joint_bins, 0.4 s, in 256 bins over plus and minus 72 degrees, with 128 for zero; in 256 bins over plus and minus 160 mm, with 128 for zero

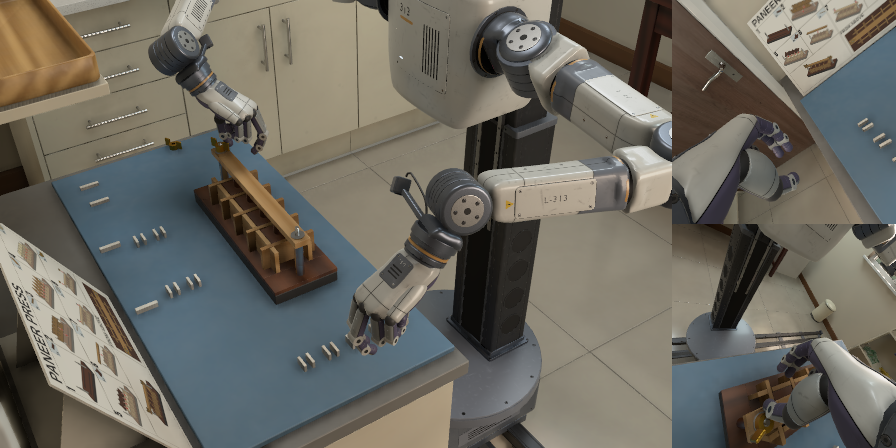R joints 95 46 -101 99 129 -79 -89, 443 -154 948, 0 -1 -100, -70 71 0, 42, tips 21 18 124, 24 75 125, 7 75 126, -10 41 66, -21 39 60. L joints 60 86 -59 107 74 -57 24, 519 454 975, 0 0 -100, -100 1 0, 28, tips 15 -25 124, 24 -68 125, 6 -69 125, -10 -40 66, -21 -39 60. Torso joints 672. Base. Camera 951 1097 1758, -39 -69 -60, -86 52 -3

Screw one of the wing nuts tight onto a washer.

131 126 125 119 131 124 121 104 124 128 128 128 128 128 128 128 128 128 128 128 128 128 128 129 128 129 129 128 126 128 75 128 128 128 128 128 128 128 128 128 128 128 128 128 128 128 124 128 128 128
